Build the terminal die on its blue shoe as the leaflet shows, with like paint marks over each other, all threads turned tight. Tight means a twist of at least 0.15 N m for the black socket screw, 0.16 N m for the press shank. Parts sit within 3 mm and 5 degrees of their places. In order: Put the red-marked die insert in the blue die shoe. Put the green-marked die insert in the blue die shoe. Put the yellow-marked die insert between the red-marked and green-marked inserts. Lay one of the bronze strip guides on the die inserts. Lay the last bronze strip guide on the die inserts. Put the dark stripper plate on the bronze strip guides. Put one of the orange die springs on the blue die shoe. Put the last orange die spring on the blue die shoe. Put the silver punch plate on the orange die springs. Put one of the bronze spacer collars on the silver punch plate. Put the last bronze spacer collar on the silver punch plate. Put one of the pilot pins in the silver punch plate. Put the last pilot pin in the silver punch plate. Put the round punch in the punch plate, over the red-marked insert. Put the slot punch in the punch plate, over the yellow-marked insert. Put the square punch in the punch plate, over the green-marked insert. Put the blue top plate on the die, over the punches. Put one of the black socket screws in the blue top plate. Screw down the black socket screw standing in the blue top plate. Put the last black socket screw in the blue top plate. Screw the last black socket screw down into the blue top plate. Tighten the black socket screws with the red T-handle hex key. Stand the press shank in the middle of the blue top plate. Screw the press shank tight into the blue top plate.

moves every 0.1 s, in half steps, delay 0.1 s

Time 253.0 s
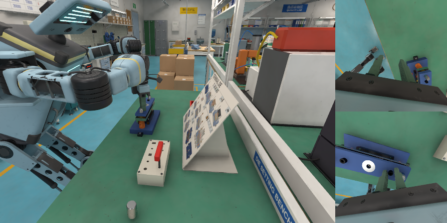C525 R468587441500600500548500412019e445538368 L447574519500600500580500440045e404527583

R500500502500382498500
R500500500500382498500
R500500500500382498500
R500500500500382498500
R500500500500382498500
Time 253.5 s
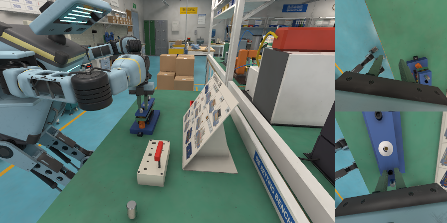C525 R468587441500600501600500504019e445538368 L447574519500600500580500440045e404526583

R500500500498382498500e500496500
R500500500498382498500
R500500500500382500500
R500500500500382500500
R500500500500380498500
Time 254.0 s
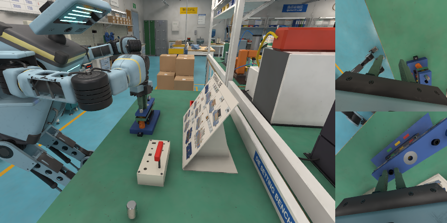C525 R468587441500600501541500591019e445538368 L447574519500600500580500440045e404526583

R500500500500382498500e500494500
R500500500498382498500
R500500500498382498500
R500500500500384498500
R500500500500396498481
